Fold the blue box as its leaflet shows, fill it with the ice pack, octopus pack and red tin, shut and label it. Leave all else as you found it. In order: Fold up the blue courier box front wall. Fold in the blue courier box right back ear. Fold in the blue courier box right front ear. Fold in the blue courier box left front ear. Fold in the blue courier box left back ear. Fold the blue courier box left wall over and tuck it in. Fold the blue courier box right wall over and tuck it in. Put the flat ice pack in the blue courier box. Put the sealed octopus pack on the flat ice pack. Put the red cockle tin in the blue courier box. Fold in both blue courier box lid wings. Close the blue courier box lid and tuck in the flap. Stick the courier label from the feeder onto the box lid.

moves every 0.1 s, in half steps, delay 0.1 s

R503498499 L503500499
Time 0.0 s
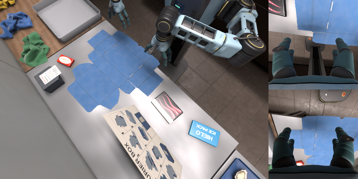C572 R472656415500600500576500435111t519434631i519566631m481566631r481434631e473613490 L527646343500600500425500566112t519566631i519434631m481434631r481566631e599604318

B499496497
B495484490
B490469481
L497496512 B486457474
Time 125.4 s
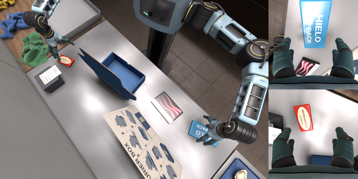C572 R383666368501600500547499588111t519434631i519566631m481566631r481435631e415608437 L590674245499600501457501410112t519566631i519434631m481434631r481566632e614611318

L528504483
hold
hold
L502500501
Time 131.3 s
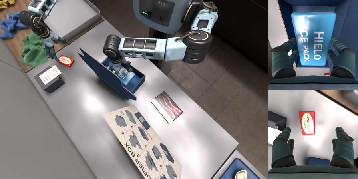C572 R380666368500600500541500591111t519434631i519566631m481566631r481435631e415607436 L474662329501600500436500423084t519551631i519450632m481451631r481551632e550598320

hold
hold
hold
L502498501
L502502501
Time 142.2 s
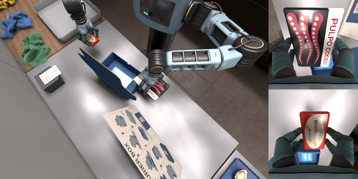C572 R432657382499600499562501578056t519467631i519539631m481539631r481466631e416606457 L514660312500600499428500431107t519562632i519439632m481439632r481561632e590598312

L383508610502482501500e371476505
L381506603502484501500e365480515
L375504587502486501500
R503498502 L371504553
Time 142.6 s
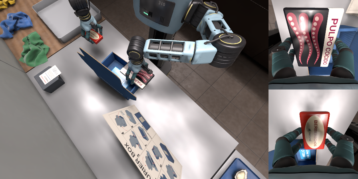C572 R436655383499600500564501577056t519467631i519539631m481539631r481466631e416605457 L495662328501600500435500424107t519562632i519439632m481439632r481561632e569595314

L372504523
L389502500501498503500
L415500494
L448498494
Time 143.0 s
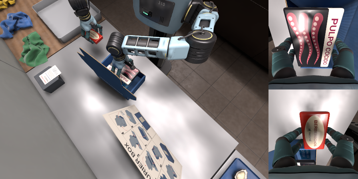C572 R435655383500600500564500577056t519467631i519539631m481539631r481466631e416605457 L476662330502600500436501423107t519562632i519439632m481439632r481561632e551597319

L475498498
L491498499
hold
hold
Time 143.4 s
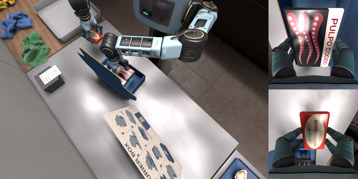C572 R436655383500600500564500577056t519467631i519539631m481539631r481466631e416605457 L473662330501600500436500423107t519562632i519439632m481439632r481561632e548598320

Li500524504
hold
hold
R504496501 L504498501
R506496499 L506498499
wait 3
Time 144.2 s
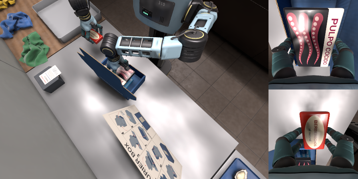C572 R436655383500600500564500577056t519467631i519539631m481539631r481466631e416605457 L473662329500600500436500423107t519562632i519439632m481439632r481561632e548598320

hold
L503516502
L504536501
L504564501
L504580501
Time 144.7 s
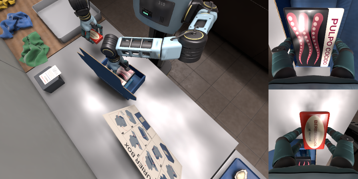C572 R436655383500600500564500577056t519467631i519539631m481539631r481466631e416605457 L473666329500600500436500423107t519562632i519439632m481439632r481561632e548600320

L504584501
L503576502
L503562502
L503546502
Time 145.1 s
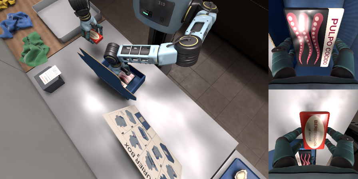C572 R436655383500600500564500577056t519467631i519539631m481539631r481466631e416605457 L473679329501600500436501423107t519562632i519439632m481439632r481561632e546606319

L503528502i500525504r500479504
hold
hold
hold
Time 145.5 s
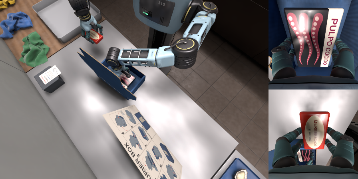C572 R436655383500600500564500577056t519467631i519539631m481539631r481466631e416605457 L473684329500600500436500423107t519562632i519439632m481439632r481562632e546608319

Lt500490502i500519503m500516503r500484503
L503492499t500497501i500506502m500505502r500495502
L503472499t500501500i500499500m500499500r500501500
L502442501t500503500i500497500m500497500r500503500
L496406502t500504499i500496499m500496499r500504499
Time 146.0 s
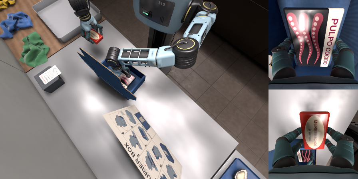C572 R436655383500600500564500577056t519467631i519539631m481539631r481466631e416605457 L473681329500600500436500423110t519564631i519437631m481437632r481563631e547606319

R506498499 L497384505499504502500i500496499r500504499
R516500484 L521388494497518505500t500503499i500496499m500497499r500503499
R530502462 L552408484496538509500t500502499i500497499m500497499r500502499e570452482
R552506434 L578428473494554513500r500502499
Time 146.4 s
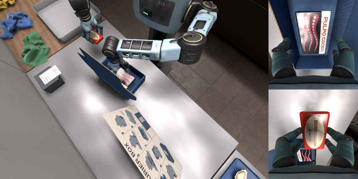C572 R437656381500600500564500577056t519467631i519539631m481539631r481466631e416604454 L475664329498600499431498428112t519568630i519433630m481433631r481567630e552599318

R570508410 L590440469493566517500m500498499
R581512393e514460367 L595446470493570517500
R587514385e525464358 L594448471493572517500
R590516380e537472354 L587448467493574517500
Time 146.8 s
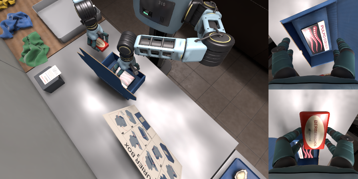C572 R448657365500600501564500577056t519467631i519539631m481539631r481466631e418598435 L488654324487599498410487458112t519568630i519432630m481432630r481568630e571595314

R591516378e549482355 L578446456492574519500
R592516376 L557446437492574519500
R591514378 L538444422491574518500
R588514383 L525444413491572518500
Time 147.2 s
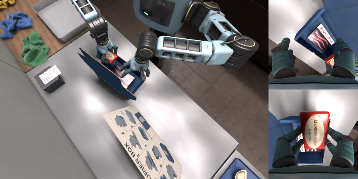C572 R462660346500600501564500577056t519467631i519539631m481539631r481466631e426596412 L498646315476597501403476497112t519568630i519432630m481431630r481568630e587598312

R581514393 L521444411491572518500
R568510413 L523444412491572518500
R552506434 L525444413491572518500
R532502459 L519446414491568518500
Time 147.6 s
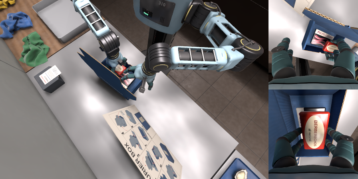C572 R473662330500600501564500577056t519467631i519539631m481539631r481466631e437598397 L501637301469595508412468535112t519568630i519432630m481431630r481568630e592601312

L507448418493558514500
R505500496498500499500 L483460431495540511500
L464472449
L464484471
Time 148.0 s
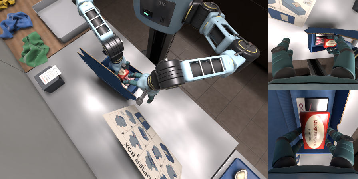C572 R475663327500600500564500577056t519467631i519539631m481539631r481466631e439599394 L500630288465593514427463557112t519568630i519432630m481431630r481568630e586601311

R499498502 L476492489497502501500
hold
Lt500501500
hold
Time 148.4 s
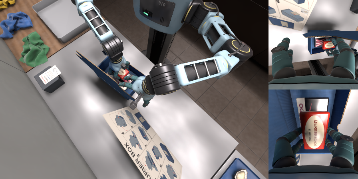C572 R475663327500600500564500577056t519467631i519539631m481539631r481466631e439599394 L498629287465593514427464558112t519568630i519432630m481431630r481568630e583601311

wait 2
Lt500501499
R497498505 L498498503
L497498505
R496498507
R497498505
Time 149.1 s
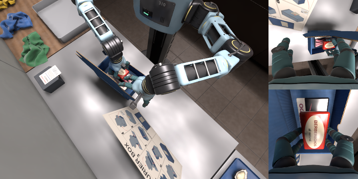C572 R475663327500600500564500577056t519467631i519539631m481539631r481466631e439599395 L497629287465593514427464558112t518568630i519432630m481431630r481568630e583601311

L498498503
hold
hold
hold
R499522502 Lt500492501i500510501m500510501r500491501
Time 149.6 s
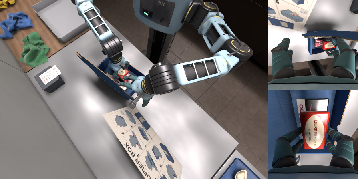C572 R475663328500600500564500577056t519467631i519539631m481539631r481466631e438599395 L497629287465593514427464558112t518569629i519432630m481431630r481568630e582601311

R499546502 Lt500489502i500512501m500513501r500489501
R499570502 Lt500489502i500511501m500510501r500489501
R499580502 Lt500486500i500512500m500512500r500487500
R499574502 Lt500488500i500511500m500512500r500487500
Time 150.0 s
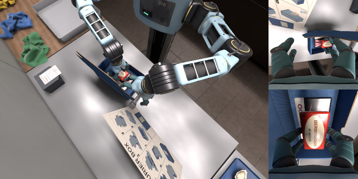C572 R475672327500600500564500577056t519467631i519539631m481539631r481466631e438603394 L497629287465593514427464558095t518556631i519444631m481444631r481556631e582601311

R501560503 Lt500489500i500511500m500512500r500488500
R501536503 Lt500488500i500511500m500512500r500488500
Lt500488500i500511500m500512500r500488500
R501506503 Lt500488500i500511500m500512500r500488500
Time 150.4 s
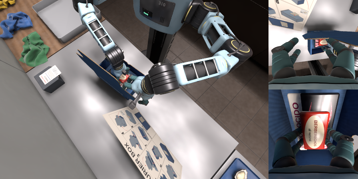C572 R475679327500600500564500577056t519467631i519539631m481539631r481466631e438606393 L497629287465593514427464558067t518541631i519457631m481458631r481542631e582601311

Lt500488500i500511500m500512500r500488500
Lt500488500i500512500m500512500r500488500
Lt500488500i500512500m500512500r500488500
R501500503 Lt500488500i500512500m500512500r500488500
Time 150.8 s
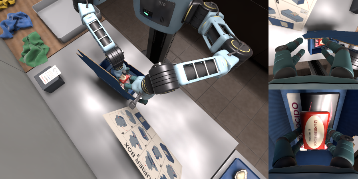C572 R475679327500600500564500577056t519467631i519539631m481539631r481466631e438606393 L497629287465593513427464558040t518527631i519470631m481471631r481529631e582601311

Rt500510499i500484498m500484498r500515498 Lt500495500i500512500m500511500r500489500
R501498503t500503500i500494500m500494500r500505500 Lt500495500i500506500m500506500r500495500
R501494503t500499500i500501500m500501500r500499500 Lt500499500m500502500
R501480503t500497500i500503500m500503500r500497500 Lt500494498i500506498m500506498r500495498
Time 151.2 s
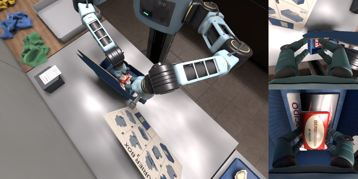C572 R475679327500600500564500577058t519465631i519540631m481540631r481465631e438606393 L497629287465593514427464558024t518519631i519479631m481480631r481520631e582601311

R501462503t500495500i500505500m500505500r500495500 Lt500499500i500502500m500501500r500499500
R501440503t500490500i500508500m500508500r500490500 Lt500496499i500507498m500506498r500494498
R499428504i500506500m500506500r500492500 Lt500495498i500510497m500510497r500491497
R499430504t500495500i500501500m500501500r500495500 Lt500501500i500499500m500499500r500500501
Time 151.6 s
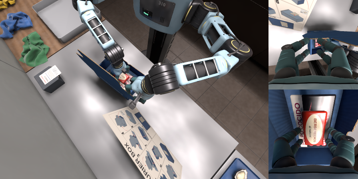C572 R475672327500600500564500577073t519457631i519547631m481546631r481458631e438603394 L497629287465593514427464558014t518515630i519485630m481485630r481515630e582601311

R499442502i500498500m500498500e506470506 Lt500503501i500497501m500497501
R499462502i500497500e506480502 Lm500494502
hold
R501492503
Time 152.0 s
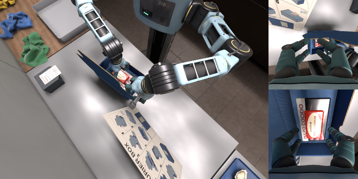C572 R475665327500600500564500577073t519456631i519545631m481545631r481456631e439599395 L497629287465593514427464558019t518518631i519483631m481483631r481517631e582600311

hold
hold
R487488516497488501500t500506500i500494500m500495500r500505500
R474474528493476500500t500512500i500488500m500489500r500511500 L500498500501500498500
R456456548488460499500t500512500m500489500r500511500 L498498499501498498500
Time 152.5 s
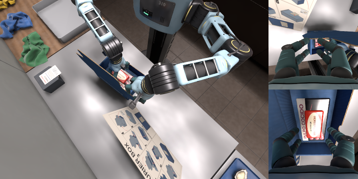C572 R474664328500600499562500579067t519458631i519542631m481543631r481458631e437598397 L497629287465593514427464558019t518518631i519483631m481482631r481517631e582600311

R441442564486448500500t500512500i500488500m500488500r500511500 L497498501502498497500
R430434576483438501500t500512500i500488500m500488500r500512500 L497498501
R424428581483432501500t500512500i500488500m500488500r500512500 L497498501504498498500
R423426583483428501500t500508500i500488500m500487500r500513500 L498498499
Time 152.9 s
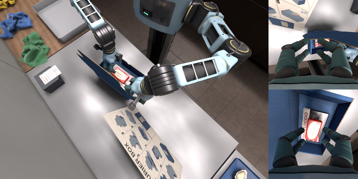C572 R465655337501600491538508592038t519474631i519528631m481529632r481471632e426596412 L497629286466593514426464557019t518518631i519483631m481482631r481517631e581600311

R422424580483428501500t500506500i500494500m500494500r500506500 L498498499503498499500
R416428569483428501500i500495500m500494500r500506500 L499500497501498498500
R407432553482428502500t500505499i500494498m500495498r500506498 L499500497501498498500
R398436540482428502500t500501500i500499500m500498500r500502500 L498500499502498497500
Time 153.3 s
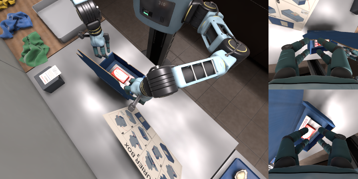C572 R452643349506598482500518598022t519481631i519520631m481520631r481480632e418598431 L496629286467593516425464556019t518518631i519483631m481482631r481517631e580600311

R393440530482428502500i500499500m500499500 L498498499
R395442516481428499500e492512545 L499498497504498498500
R401448501481428499500
R418458472482430502500 L501500498503498499500
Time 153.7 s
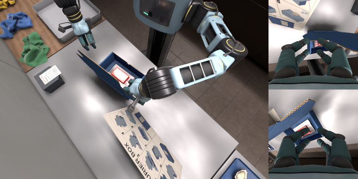C572 R436634353515596476462528588020t519482631i519518631m481518631r481482631e416601439 L496629285468593517424464555019t518518631i519483631m481482631r481517631e578600311

R439470444482434502500 L501498498501498498500
R454478436484446502500 L501494496501498498500
R468484440487458501500 L502494494501498498500
R490512457 L496516502
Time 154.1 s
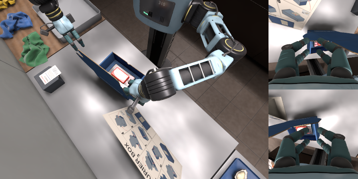C572 R425629345524594474435535568020t519482631i519518631m481518631r481482631e417601431 L496629284468593517424464554019t518518631i519483631m481482631r481517631e577600312

R509542475 L490542515500496500500e501510496
R521562483500504500500 L485562519504490498500
R523564487505516496500 L483562518507480497500
R517548489508534491500 L486546510514462493500
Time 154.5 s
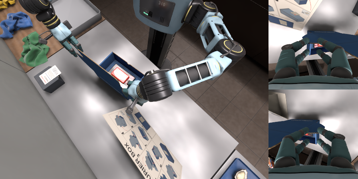C572 R426635340525593474431536563020t519482631i519518631m481518631r481482631e417603429 L494635286469593517422464551019t518518631i519483631m481482631r481517631e577602311

R511528495512552486500 L493530507518444491500
R512510503512570486500 L501512513517428492500
R516502513510582485500e497490527 L507502522515418496500
R523498520505590489500 L513498531510410499500
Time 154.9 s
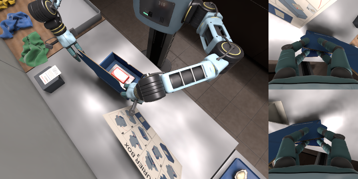C572 R428640339524593473454535582020t519482631i519518631m481518631r481482631e417604430 L492640287468593516409465522019t518518631i519483631m481482631r481517631e580602311

R528498523500592493500 L514496536506406502500
R533498519499594494500 L510498538505404503500i500499500r500501500
R538498516498594496500r500500499 L507498541505404503500e535472512
R540500512498596496500 L499498540505404503500i500498501
